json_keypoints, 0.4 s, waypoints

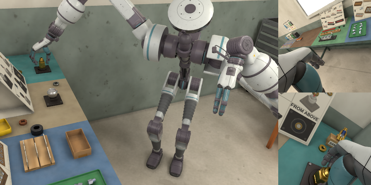R 298 -926 867, -1 0 -100, 59 -81 0, 52, tips 22 22 153, 34 94 155, 9 94 155. L 619 256 1081, 0 0 -100, -100 0 0, 119, tips 21 14 152, 30 -130 154, 6 -130 154. Base. Camera 1646 207 1675, -82 -25 -52, -34 94 8
{"right": {"points": [299.1, -925.7, 986.5, 277.1, -897.2, 866.6, 319.5, -955.0, 866.5], "thumb": [21.6, 21.7, 153.4], "index": [33.5, 94.0, 154.8], "middle": [8.7, 93.7, 154.6]}, "left": {"points": [618.6, 256.5, 1200.6, 549.1, 256.2, 1080.6, 688.1, 256.2, 1080.6], "thumb": [21.4, 13.5, 151.9], "index": [29.9, -129.6, 153.6], "middle": [5.8, -130.1, 154.5]}, "base": [0.0, 0.0, 0.000]}

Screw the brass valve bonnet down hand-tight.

{"right": {"points": [298.6, -926.7, 986.5, 262.7, -923.6, 866.5, 334.5, -928.0, 866.5], "thumb": [21.5, 21.9, 153.3], "index": [34.0, 93.9, 154.8]}, "left": {"points": [619.1, 255.8, 1200.5, 549.5, 255.8, 1080.5, 688.5, 255.9, 1080.5]}, "base": [0.0, -0.1, 0.000]}
